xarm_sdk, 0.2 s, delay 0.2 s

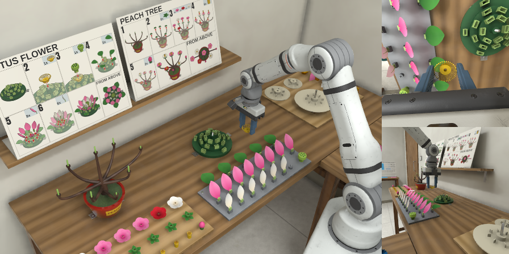R 540 -232 133, -1 0 -100, 95 -32 -1, 43. Camera 59 990 1188, 40 -67 -63, -86 -52 1
arm.set_servo_cartesian([539.8, -232.4, 133.0, -179.6, 0.1, 71.4])
arm.set_gripper_position(330)

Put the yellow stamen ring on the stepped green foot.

arm.set_servo_cartesian([652.3, -222.5, 99.2, -180.0, -0.2, 71.3])
arm.set_gripper_position(311)
